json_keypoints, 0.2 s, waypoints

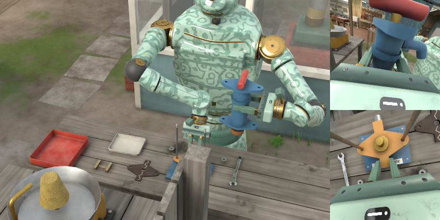R 478 20 68, 49 2 -87, 3 -100 0, 25. L 531 190 395, 1 -100 0, -100 -1 2, 58. Base. Camera 1803 385 1316, -75 -28 -60, -33 94 -2
{"right": {"points": [419.2, 18.5, 172.3, 477.3, 42.7, 67.7, 478.5, -2.1, 67.6]}, "left": {"points": [530.5, 309.7, 394.5, 492.5, 189.4, 395.7, 570.2, 189.9, 394.1]}, "base": [0.0, 0.0, 0.000]}

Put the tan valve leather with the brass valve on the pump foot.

{"right": {"points": [417.6, 18.3, 167.2, 476.3, 37.8, 62.9, 477.2, 2.7, 62.8]}, "left": {"points": [529.3, 308.9, 397.2, 496.3, 188.7, 399.1, 564.1, 189.2, 397.5]}}
